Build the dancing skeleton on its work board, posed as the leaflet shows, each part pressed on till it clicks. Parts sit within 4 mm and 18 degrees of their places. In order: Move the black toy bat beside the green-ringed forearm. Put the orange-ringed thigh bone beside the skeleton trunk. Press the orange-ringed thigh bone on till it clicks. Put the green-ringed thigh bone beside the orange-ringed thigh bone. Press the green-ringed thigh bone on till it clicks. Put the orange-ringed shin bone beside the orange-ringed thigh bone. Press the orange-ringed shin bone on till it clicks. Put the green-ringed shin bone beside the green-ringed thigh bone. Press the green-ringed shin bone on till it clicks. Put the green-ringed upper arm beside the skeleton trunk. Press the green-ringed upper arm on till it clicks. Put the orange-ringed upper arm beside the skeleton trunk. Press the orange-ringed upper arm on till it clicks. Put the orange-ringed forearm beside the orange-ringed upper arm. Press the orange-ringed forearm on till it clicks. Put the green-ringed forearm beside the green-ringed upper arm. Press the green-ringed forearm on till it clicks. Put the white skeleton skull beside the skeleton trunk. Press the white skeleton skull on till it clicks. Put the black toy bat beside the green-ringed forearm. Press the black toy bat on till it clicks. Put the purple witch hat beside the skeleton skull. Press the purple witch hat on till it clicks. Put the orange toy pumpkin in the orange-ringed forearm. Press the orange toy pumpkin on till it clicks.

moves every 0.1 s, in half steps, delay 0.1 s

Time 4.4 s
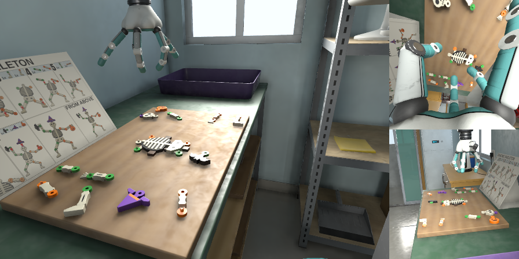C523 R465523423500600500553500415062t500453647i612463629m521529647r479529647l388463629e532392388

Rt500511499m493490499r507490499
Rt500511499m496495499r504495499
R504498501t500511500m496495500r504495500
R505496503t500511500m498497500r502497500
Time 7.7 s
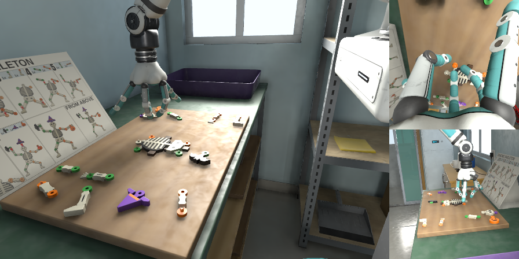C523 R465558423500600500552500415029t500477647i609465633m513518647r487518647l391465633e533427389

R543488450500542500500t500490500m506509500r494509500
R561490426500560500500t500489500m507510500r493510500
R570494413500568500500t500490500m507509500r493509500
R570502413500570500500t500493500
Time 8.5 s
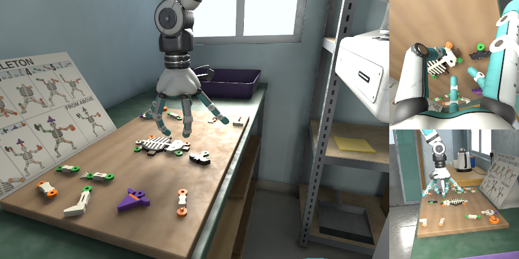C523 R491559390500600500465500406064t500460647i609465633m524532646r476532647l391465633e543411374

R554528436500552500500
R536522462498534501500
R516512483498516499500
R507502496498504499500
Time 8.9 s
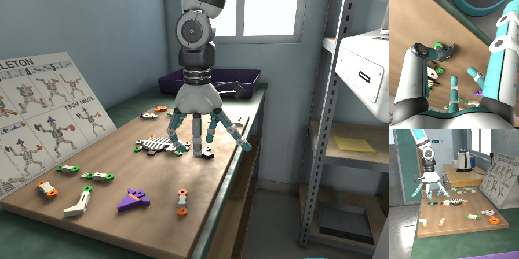C523 R501565378500600501435500424064t500460647i609465633m524533647r476533647l391465633e543410369

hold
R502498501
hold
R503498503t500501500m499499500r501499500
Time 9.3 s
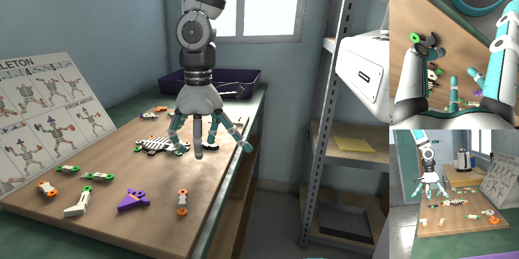C523 R501565378500600500435500424064t500460647i609465633m524533647r476533647l391465633e543410369

R505492513t500503499m498498499r502498499
R507484527500498500500t500501500m500499500r500499500
R514486552500494500500m500499500r500499500
R519494574500490500500
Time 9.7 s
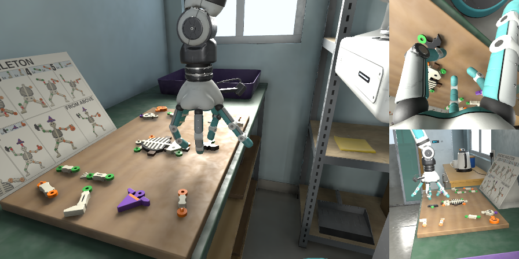C523 R502563384500600500437500422062t500461646i609465633m523531646r477531646l391465633e546409371

R517506566500492500500
R513512542500494500500
R507510519
hold
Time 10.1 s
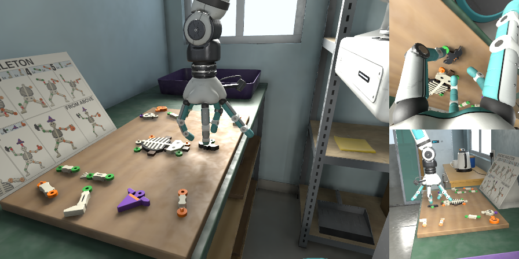C523 R505565394500600499441500419061t500461647i609465633m523531646r477531646l391465633e546410377

R502498501502500501500
hold
hold
R511504510500484500500t500499500m501501500r499501500
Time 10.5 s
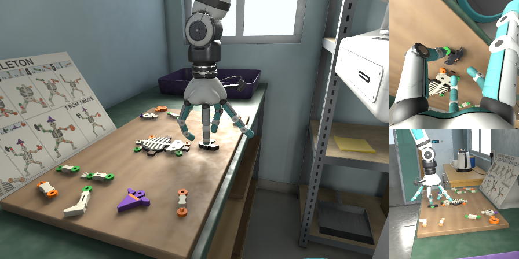C523 R505565394500600500441500419061t500461647i609465633m523531646r477531646l391465633e546410377

R517508518500472500500t500501500m499499500r501499500
R514512515500480500500t500504499i503499497m498497499r502497499l497499497
R507516504t500501500i504499496m499500500r501500500l496499496
R502518499t500505499i503499497m498497499r502497499l497499497
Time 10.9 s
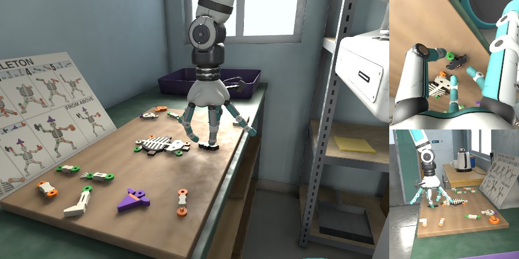C523 R507567397500600500452500412058t500463646i609465633m522530646r478530646l391465633e545411379

R502518499500500500500t500499501i504499496m500501501r500501501l496499496
R502514501
R502510501
R502506501t500499500
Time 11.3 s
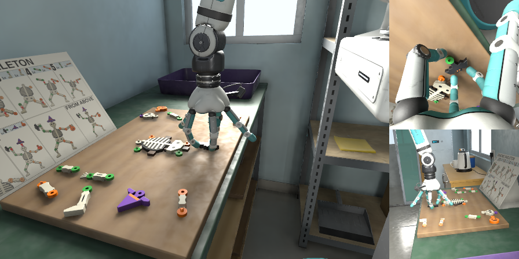C523 R507571397500600500453500412059t500463647i609465633m522530647r478530647l391465633e542414381

R502506499
hold
hold
R502500501
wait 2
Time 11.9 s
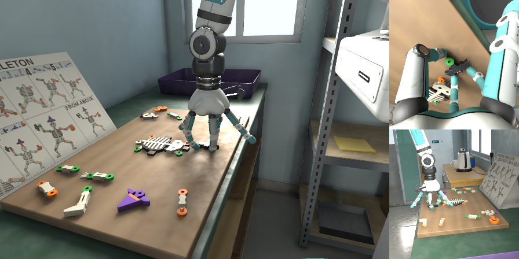C523 R507572397500600500452500412059t500462647i609465633m522531647r478531647l391465633e541415381

R502502499
R502506499
Rr499500500
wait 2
R502500501
R502496501t500502500i504498496m499499500r500499500
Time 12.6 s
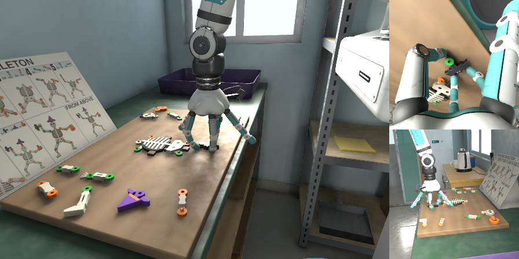C523 R507572397500600500453500412059t500462647i609465633m522530646r478530646l391465633e541415381

Rt500505500m497496500r503496500
Rt500505500l496498496
Rt500505500m497496500
Rt500505500m497496500r503496500
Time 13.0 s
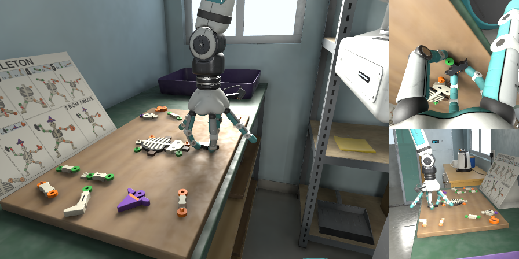C523 R507572397500600500452500412051t500467647i610464632m520527647r480527646l391465633e542415381

Rt500503500m497496500
Rm499499500r501499500
Rt500504498i501500499m498497499r501498499l499500499
R502496501i499501501l501501501
R502492501i498501502m498497498l502501502
R502486499i498501501r502498499l502501501
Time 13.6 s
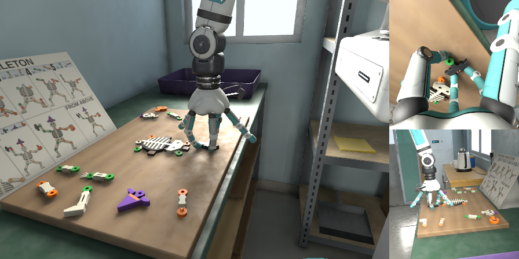C523 R507571397500600500452500412048t500469647i609465633m519526647r481526647l391465633e542414381

R502480499
R498476499
R486480493i496501503l504501503
R468488481
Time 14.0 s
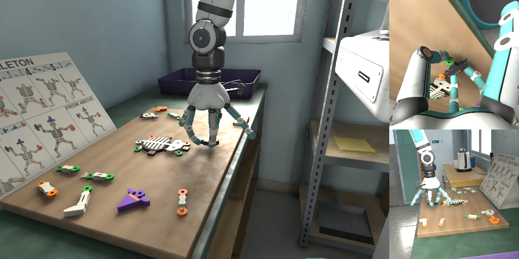C523 R507568397500600500452500412048t500469647i606466634m519526647r481526647l394466634e544412380

R435492463
R408492448
R396494440
R396498440
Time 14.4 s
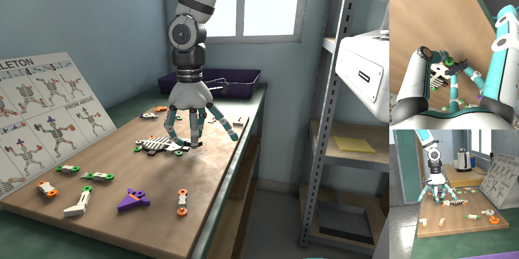C523 R493566389500600500452501412048t500469647i603467637m519526647r481526647l397467637e540414374

R396504440
R400508443
R425508459
R457508476499498502500
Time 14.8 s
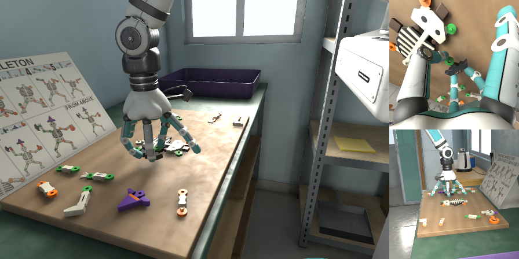C523 R470567376501600501452501412048t500469647i602467638m519526647r481526647l398467638e529422367

R483510490
R497514497
R501514502
R502510501
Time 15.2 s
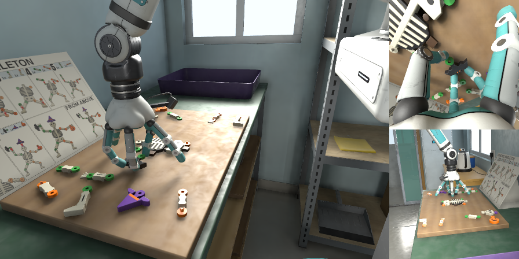C523 R463570372500600500453500412048t500469647i602467638m519526647r481526647l398467638e526426365

R502506501
R502502501i499500501m499497499r501497499l501500501
hold
hold
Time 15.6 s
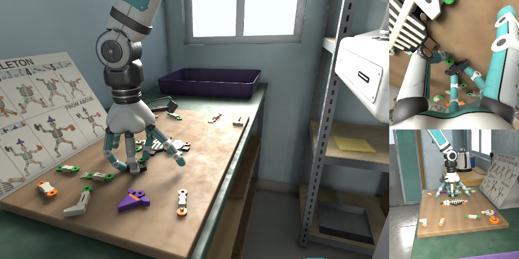C523 R463572373500600500453500412048t500469647i602467638m519526647r481526647l398467638e525427365

Rt500502499m499499499r501499499
Rt500501500i501500499m499500500r500501500l499500499
Rt500499500i501500499m500501500l499500499
Rm501501500r499501500
Rt500499500r499501500
Rt500499500m501501500r499501500
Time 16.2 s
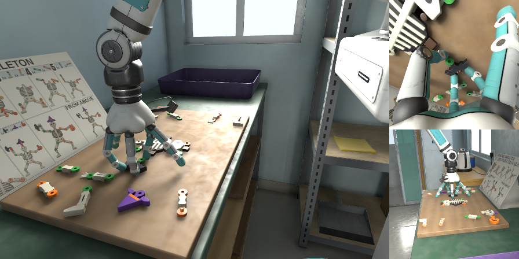C523 R463572373500600500453500412050t500467647i602467638m519527647r480527647l398467638e525427365

Rt500496500m503503500r498503500
Rt500496500i503499498m502503500l497499498
Ri506498495l494498495
Ri508498494l492497494
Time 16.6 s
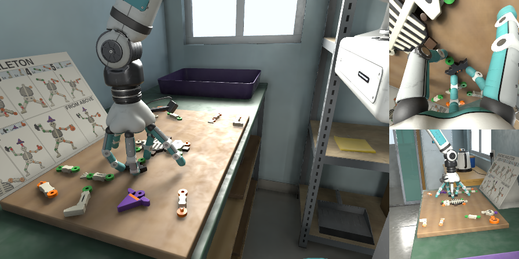C523 R463571373500600500453500412056t500464647i603467637m521529647r479529647l397467637e525427365

R502494501i507498494l493498494
R502484501
R502474501i502499498
R502470501i503499497l498499498
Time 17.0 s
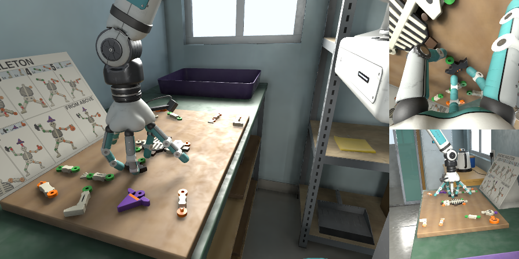C523 R463570373500600500453500412058t500463647i610464632m522530647r478530647l389464631e525427365

R495472495500502500500t500504500i503499497m498497500r502497500
R480476489500504500500t500508500m496494500r504494500
R455476477500508500500t500510500m494492500r506491500
R424474462500514500500t500511500m494491500r507490500
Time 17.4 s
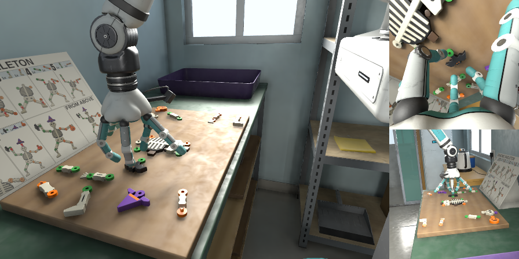C523 R461564371500600500452500412053t500467647i611464631m520528647r480528647l387463629e527424364

R404478450500516500500t500506500m497495500r503495500
R398486448500518500500t500504500m497495500r503495500
R398500450500518500500t500504498i502499498m498497498r503497498l500500501
R400510450499516502500t500511495i499500500m494492496r506492496l504502504
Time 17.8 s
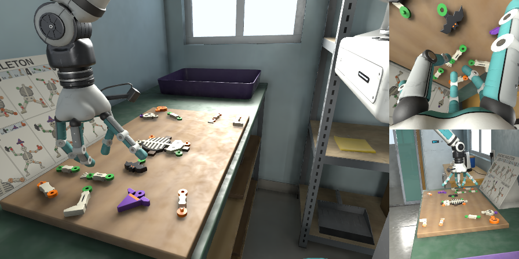C523 R438560360501600501440501420032t500477647i611464631m515520647r485519647l387463629e517438357

R417516458499514502500t500501500i502499498m499500500r501499500l501500500
R443516471499510502500t500504499i501500499m497497499r503496499l501501501
R471512485499506502500t500494503m502502502r498503502l496499496
R490504494i504499496l498499498
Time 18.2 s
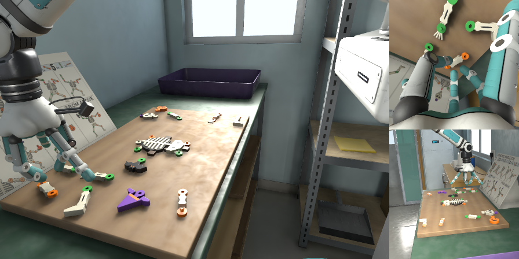C523 R423564352501600500433501425023t500482645i609464632m512517645r488516646l391465633e512450355

Ri504499496l496499496
hold
Ri503499498
R502504501500498500500t500501500i503499497
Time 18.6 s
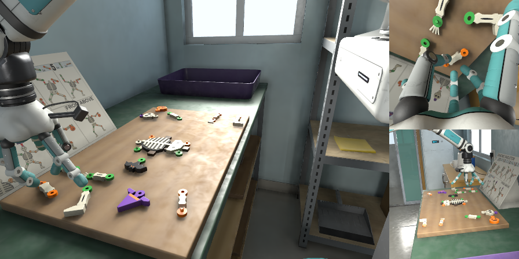C523 R421565351500600500433500426028t500478647i610465632m513518646r487518647l390465632e511452354

R500520500500496500500t500504498i501499498m498498499r502498499l498499498
R500528500500496500500t500502500i502499498m499499500r501499500l497499497
R502524499t500501500
R502514499t500502499i498501502m499499499r501498499l499499499
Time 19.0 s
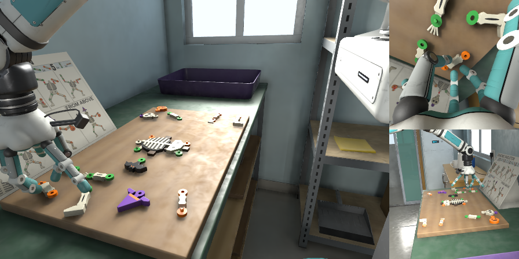C523 R421569351500600500434500425025t500480646i612464629m512517646r488517646l391465633e510455354

R502508501t500501500i500500501m500501500r500499500l497499497
R502504501t500503499i498501502m499498499r501498499l498499498
Rt500499501i501499499m500500501r500500501l497499497
Rt500503501m498497501r502497501
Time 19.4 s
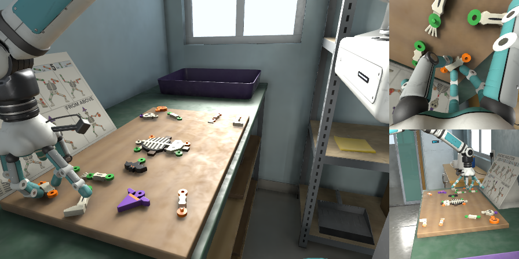C523 R421571351500600500434500425022t500482646i611464631m512516646r488516646l390464632e509457354

Rt500503501i502499498
Rt500505500m497496500r503496500
Rm497496500r504495500
Rt500502499m499499499r501498499
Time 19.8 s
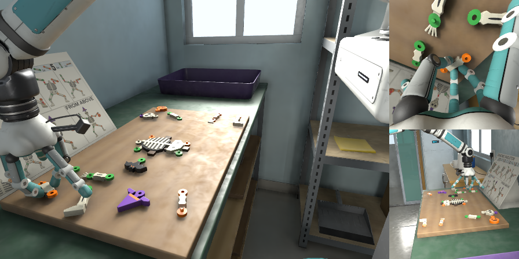C523 R421571351500600500434500425018t500484647i612463630m510514647r490514648l390464632e509457354

Rt500505497i499501501m498497498r503496497l499499499
R502496501i497501503r502497497l501500500
R502490501i496502503l502501501
R502482501t500504498i497501503l502501502
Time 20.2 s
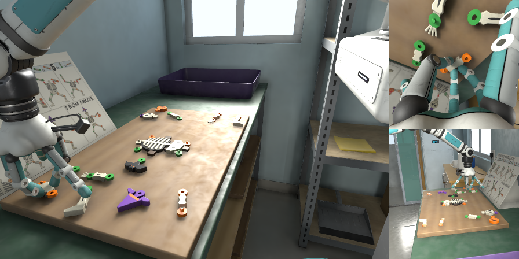C523 R421571351500600500434500425017t500484647i610464632m510514647r491513647l391464633e509457354

R502474501l506502504
R512474505500506500500i496501503
R525478516500514500500i497501502l504501503
R550482534500532500500r501496498l502501502
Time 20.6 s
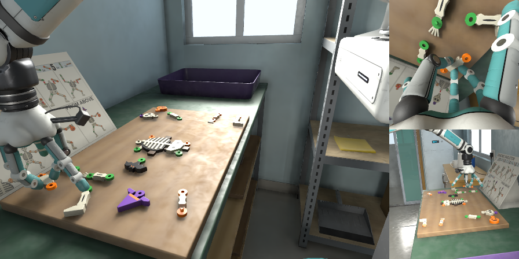C523 R422567352500600500432500427017t500484647i606466635m510514647r491514647l397467637e510453354

R581482557500554500500i498501502m499497498
R601482571500566500500i497501502
R608484573500570500500
R605488572499572498500i500500499
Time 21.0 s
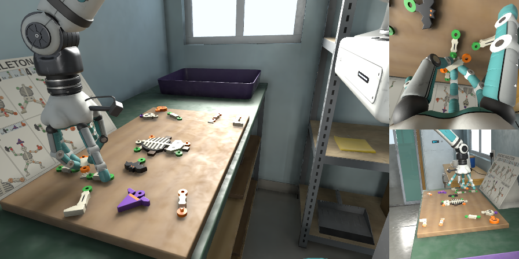C523 R443563367499600500406499467017t500484647i602467638m510514646r490513647l398467638e520433362

R605494572499572498500i499500500
R606498574499570498500
R606500574502570499500
R606502574502570499500
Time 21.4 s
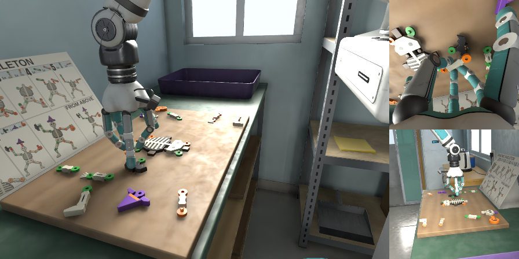C523 R466563383499600500402499521017t500484647i601467638m510514646r490513647l398467638e531421370

R605506572499570498500
R606512574499570498500
R606516574499570498500
R590516561500560500500
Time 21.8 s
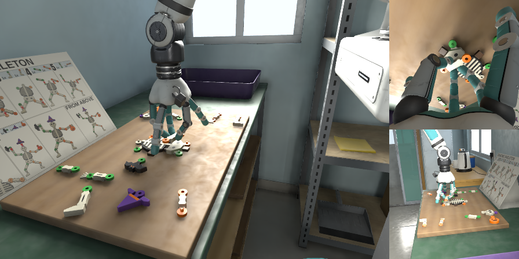C523 R486565397500600500423500564017t500484647i601467638m510513646r490513647l398467638e537417376

R562514542502540499500
R534508520501522498500
R514502507
hold
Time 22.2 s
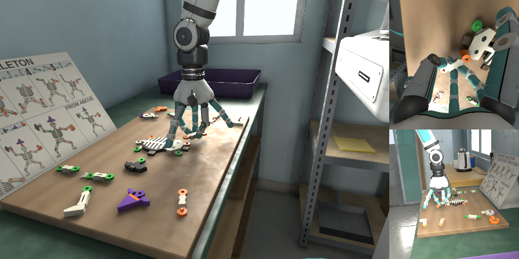C523 R498568404500600500443500582017t500484647i601467638m510513646r490513647l398467638e541415383

hold
hold
hold
R500498500
Rm500497499
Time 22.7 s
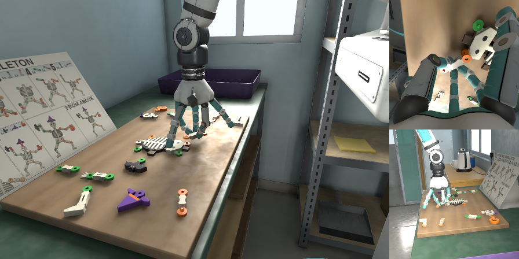C523 R498567404501600500443500582017t500484647i601467638m510513646r490513647l398467638e541415383

hold
hold
R502504499
R504510499
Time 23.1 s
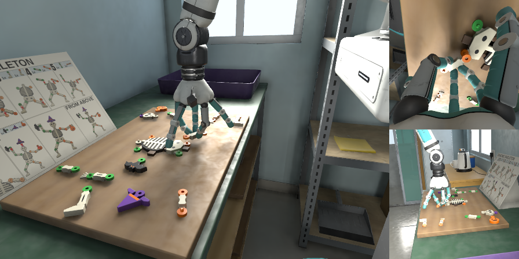C523 R498568404501600500443500582017t500484647i601467638m510513646r490513647l398467638e541416383

R504510499
R504508499
R502506499501500502500
R502506501
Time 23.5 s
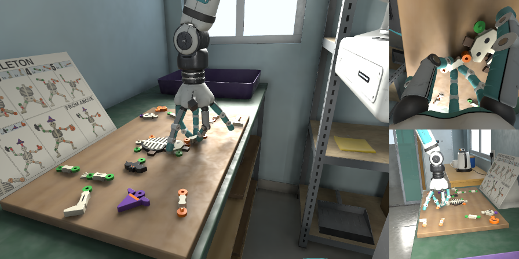C523 R498570404500600500443500582017t500484647i601467638m510513646r490513647l398467638e540417383

R502506501
R502506501
hold
hold
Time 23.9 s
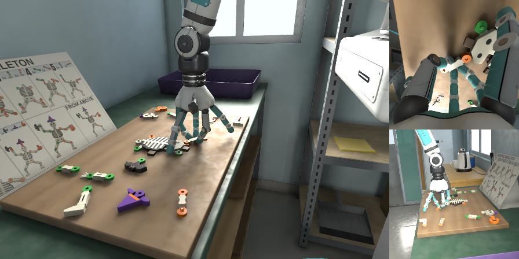C523 R498571404500600500443500582017t500484647i601467638m510513646r490513647l398467638e539418384

Rt500503499m500498500r501497499
Rt500501500m500499500r500499500
Rt500499500m500501500r499500500
Rr500501500
R502500499t500499500m501501500r499501500
Rt500499500
